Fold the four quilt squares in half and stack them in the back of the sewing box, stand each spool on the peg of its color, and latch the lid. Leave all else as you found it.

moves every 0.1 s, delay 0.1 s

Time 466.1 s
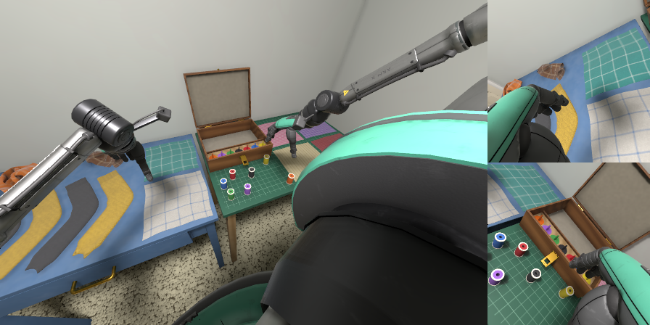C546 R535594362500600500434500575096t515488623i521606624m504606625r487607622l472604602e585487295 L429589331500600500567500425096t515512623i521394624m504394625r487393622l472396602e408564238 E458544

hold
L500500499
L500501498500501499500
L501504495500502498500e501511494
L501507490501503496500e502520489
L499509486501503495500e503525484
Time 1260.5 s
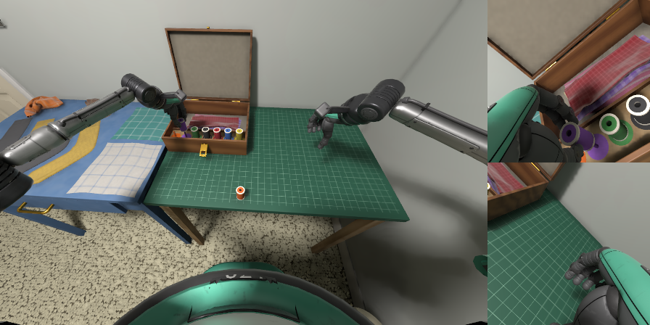C553 R560595346500600501488499599060t515509624i521584625m504585626r487585622l472587610e620552258 L438606381501600502490502401021t515471624i524434625m506436625r490457556l478458550e395556279 E500548

hold
L500500500
L499501500
hold
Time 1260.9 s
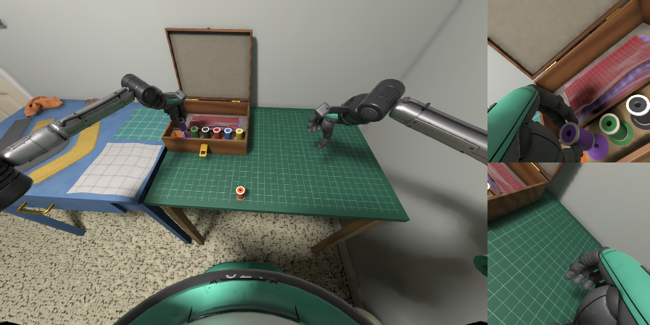C553 R560596346500600500488500599060t515509624i521584625m504585626r487585622l472587610e620552258 L438607381501600502490502401021t514471624i524434625m506436625r490457556l478458550e395556279 E500548

L499502500
L499503500
L500504499
L500504499
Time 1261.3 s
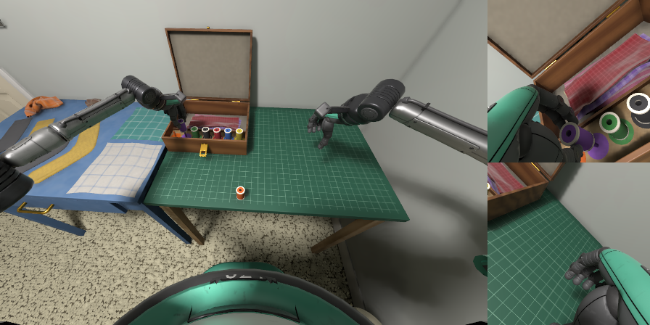C553 R560596346500600500488500599060t515509624i521584625m504585626r487585622l472587610e620552258 L437608381501600502490502401021t514471624i524434625m506436625r490457556l478458550e395556279 E500548

L500503500
L500503500
L500504500
L500504500
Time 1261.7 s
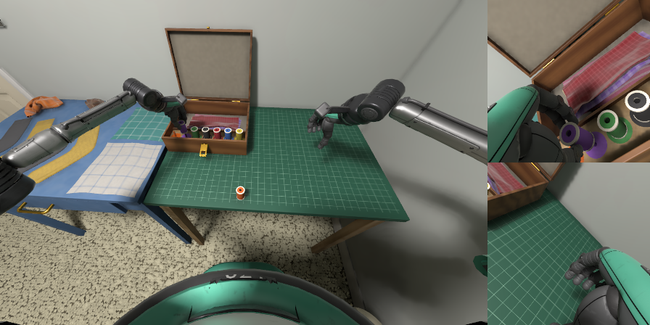C553 R560596346500600501488499599060t515509624i521584625m504585626r487585622l472587610e620552258 L437610381501600502490502401021t514471624i524434625m506436625r490457556l478458550e396557279 E500548

L500503500
L500503500
L500504500t503481494i498512496
L500504500
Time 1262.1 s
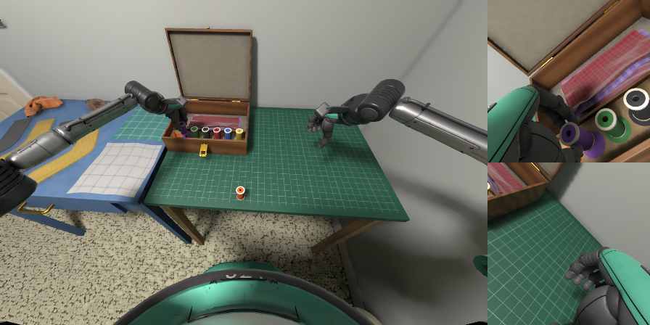C553 R560596346500600501488499599060t515509624i521584625m504585626r487585622l472587610e620552258 L437611381501600502490502401021t514471624i524434625m506436625r490457556l478458550e396558279 E500548

L500504500
L500504499
L500504499
L499503500
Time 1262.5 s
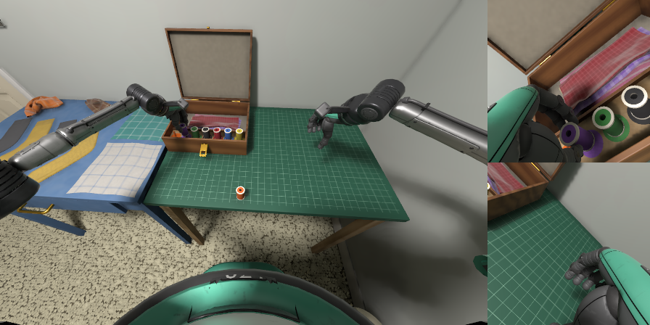C553 R560596346500600500488500599060t515509624i521584625m504585626r487585622l472587610e620552258 L437613380501600502490502401021t515471624i524434625m506436625r490457556l478458550e396558279 E500548

L500503500
L500504500
L500504500
L500503500
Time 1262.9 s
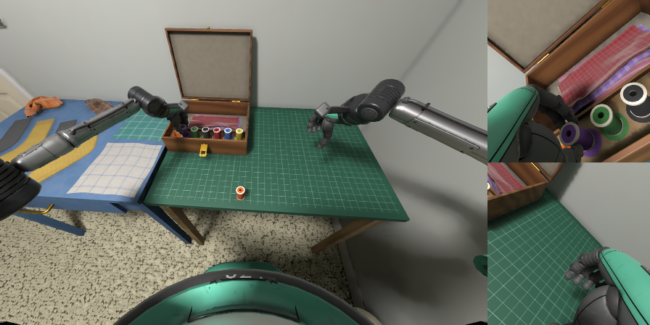C553 R560596346500600500488500599060t515509624i521584625m504585626r487585622l472587610e620552258 L437615381501600502490502401021t515471624i524434625m506436625r490457556l478458550e397559279 E500548

L500503500
L500504500
L500503500
L500502499
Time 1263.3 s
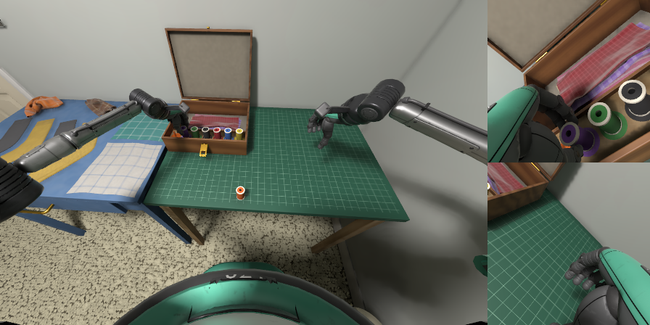C553 R560596346500600501488499599060t515509624i521584625m504585626r487585622l472587610e620552258 L437617381501600502490502401021t515471624i524434625m506436625r490457556l478458550e397559279 E500548

L500502499
hold
hold
L500500500
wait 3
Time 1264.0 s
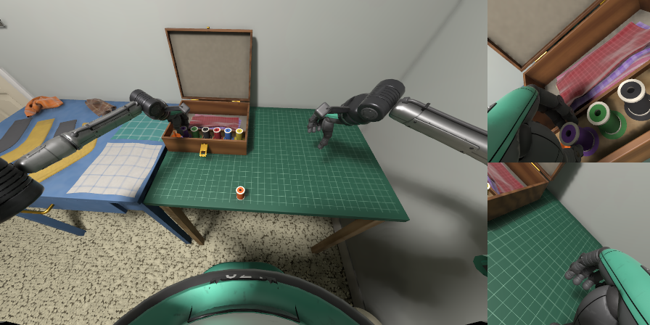C553 R560595346500600501488499599060t515509624i521584625m504585626r487585622l472587610e620552258 L437617381501600502490502401023t515473625i524433626m506435625r490457556l478458550e397560279 E500548

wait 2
Lt501490498i499506499m500504499
Lt500499500i500501500m500501500
Lt500501500i500499500m500499500
Lt500501500i500498500m500498500
Lt500502500i500498500m500498500
Lt500502500i500497500m500497500
Lt500507500i500494500m500493500r500502504l500502503
Lt501506500i500496500m500494500r500501503l500501503
Lr500502507l501502506
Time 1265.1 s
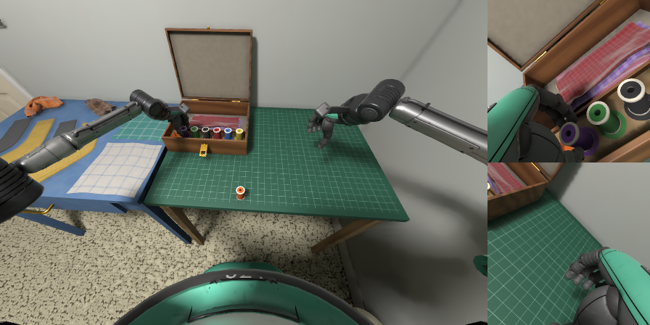C553 R560596346500600500488500599060t515509624i521584625m504585626r487585622l472587610e620552258 L437617380501600502490502401034t514478625i524428626m506429625r490458558l478459552e397560279 E500548

Lt500501500r500500504l501501503
Lr500500504
Lr500500502l500500502
Lr500500502
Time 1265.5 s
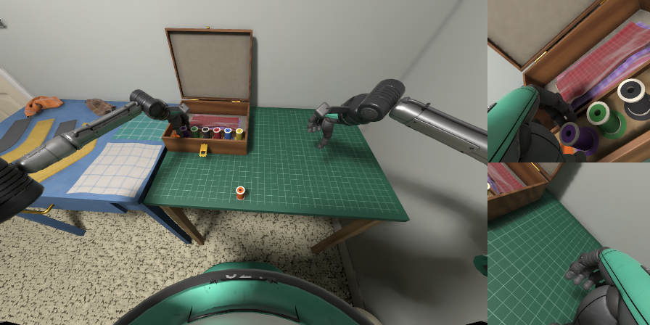C553 R560596346500600501488499599060t515509624i521584625m504585626r487585622l472587610e620552258 L437617381501600502490502401038t515480625i524427626m506427625r490459564l478461557e397560279 E500548

hold
Lr500501501l500500502
Lr500501501
Lr500501501
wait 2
L500494500t500504500i500496500m500496500
L500488500
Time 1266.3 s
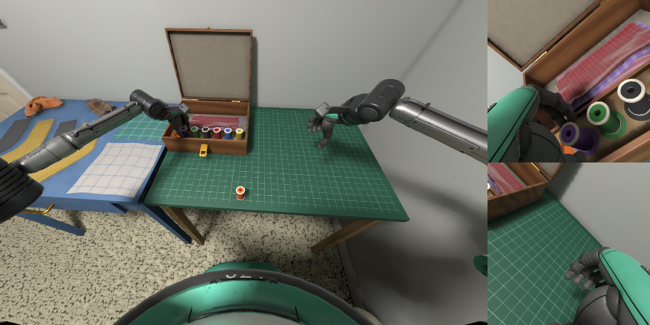C553 R560596346500600500488500599060t515509624i521584625m504585626r487585622l472587610e620552258 L438616381501600502490502401040t515481625i524426626m506426625r490460566l478461559e397559279 E500548

L501483499
L503482497500501500500
L510483489500503500500
L518486481500504500500
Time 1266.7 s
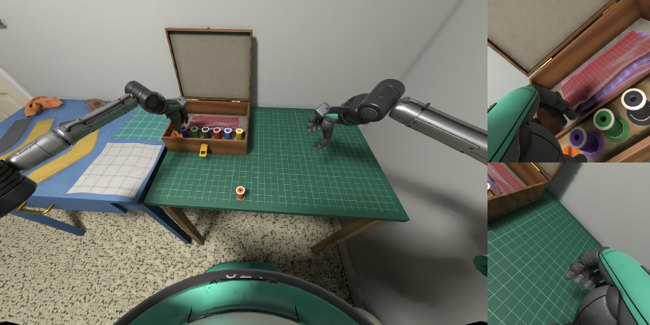C553 R560596346500600500488500599060t515509624i521584625m504585626r487585622l472587610e620552258 L440609378501600503488503401046t515484625i524423626m506423625r490460566l478461559e395557278 E500548

L520492478499504500500
L521498478499504500500
L521501478499504500500
L521502478500503500500
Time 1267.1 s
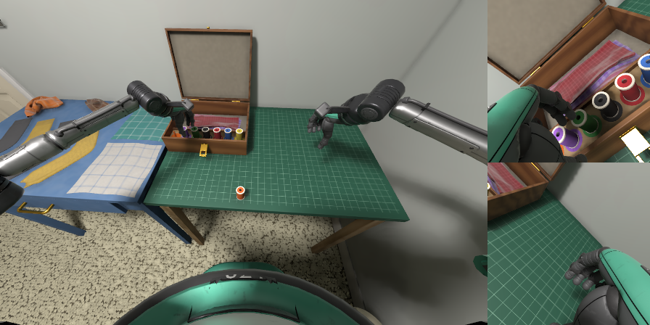C553 R560596346500600500488500599060t515509624i521584625m504585626r487585622l472587610e620552258 L448607369501600502482502402046t515484625i524423626m506423625r490460566l478461559e392557275 E500548

L521503477499503500500
L522504477499503500500
L522504478500503500500
L522505477499504500500e499501498
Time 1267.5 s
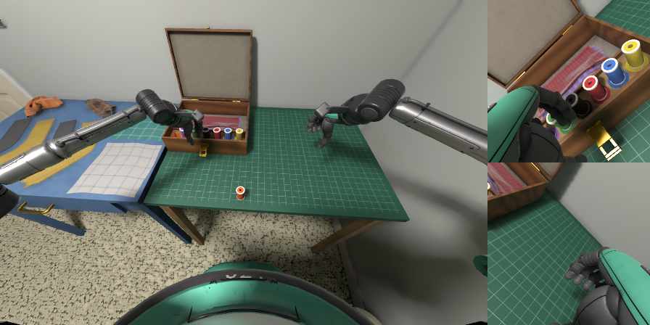C553 R560596346500600500488500599060t515509624i521584625m504585626r487585622l472587610e620552258 L457608360501600502479502402046t515484625i524423626m506423625r490460566l478461559e391559273 E500548

L521505477499504500500e499500499
L522504477500503500500
L522505477500503500500
L522504478499503500500
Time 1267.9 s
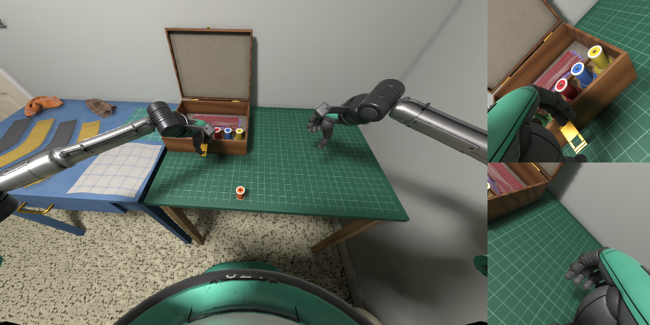C553 R560595346500600500488500599060t515509624i521584625m504585626r487585622l472587610e620552258 L467611349501600502473502404046t515484625i524423626m506423625r490460566l478461559e391560272 E500548

L521505478499503500500
L521506477
L521506477500502500500
L522505478499503501500
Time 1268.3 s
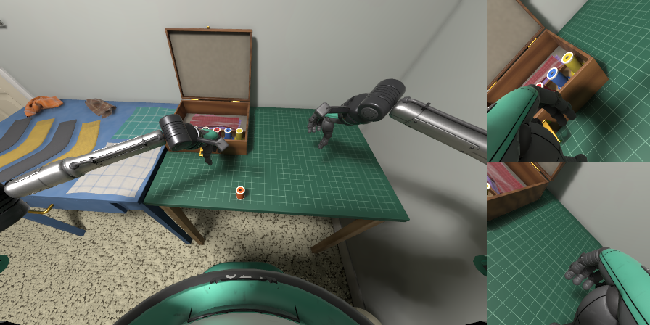C553 R560595346500600500488500599060t515509624i521584625m504585626r487585622l472587610e620552258 L477613339501600501470501405046t515484625i524423626m506423625r490460566l478461559e393563272 E500548

L521505478499503501500
L521506478500502500500
L521507478500502500500
L521507478500503500500
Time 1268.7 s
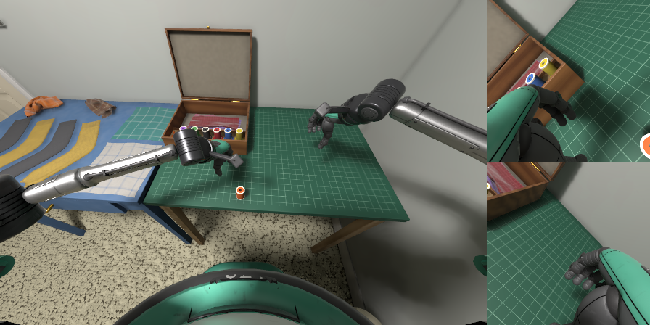C553 R560595346500600500488500599060t515509624i521584625m504585626r487585622l472587610e620552258 L486616329500600501466501406046t515484625i524423626m506423625r490460566l478461559e397567274 E500548

L521507478500503500500e509507504
L521507477499502500500
L519506480499502500500
L516506483
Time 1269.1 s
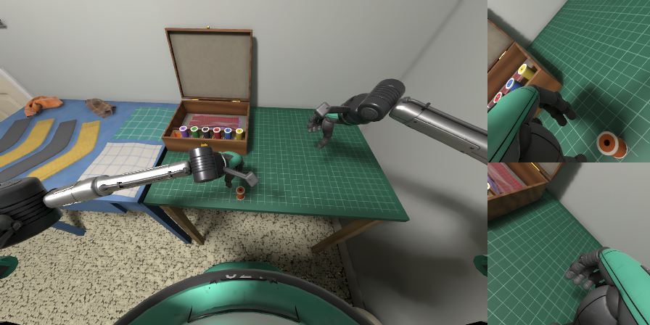C553 R560595346500600501488500599060t515509624i521584625m504585626r487585622l472587610e620552258 L495619319500600500463500407046t515484625i524423626m506423625r490460566l478461559e401571275 E500548

L512504487500501500500
L508503491500501500500
hold
L501500499
